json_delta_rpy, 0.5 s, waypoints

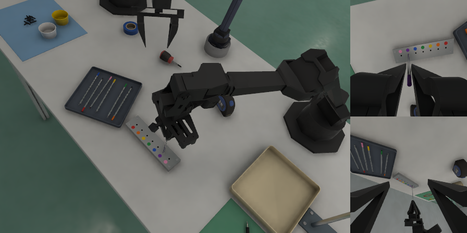R 307 -72 170, 41 40 -82, -70 71 -1, 66. L 504 146 128, 0 -1 -100, -36 -93 1, 9. Camera 785 295 713, -48 -25 -84, -63 77 14

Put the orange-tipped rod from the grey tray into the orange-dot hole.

{"right": {"position": {"x": 3.1, "y": -0.1, "z": -1.2}, "rotation": {"roll": -1.7, "pitch": -1.5, "yaw": 2.9}, "grip": 0.71}, "left": {"position": {"x": -5.9, "y": 3.0, "z": -1.8}, "grip": 0.44}}
